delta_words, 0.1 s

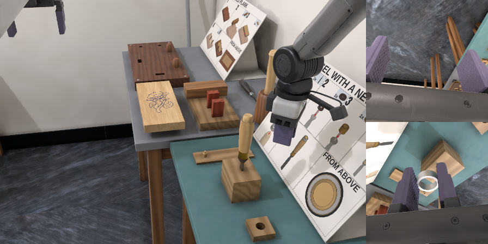R 229 441 657, 0 100 0, -48 0 -88, 27. L -321 237 771, 0 100 0, 98 0 19, 94. Camera 623, 0 53 85, 100 0 0

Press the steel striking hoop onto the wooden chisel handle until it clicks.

R left 20 up 47 away 5 tipaway 0 close 27 L right 0
